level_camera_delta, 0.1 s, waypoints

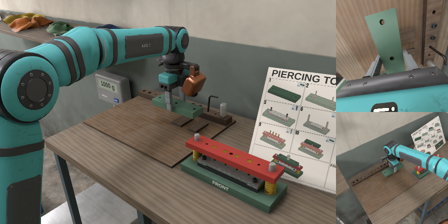R 0 460 977, 0 100 0, 68 0 74, 56. Base. Camera 572, -3 45 89, 100 6 0

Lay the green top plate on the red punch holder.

R549469397499500500490 B501500500
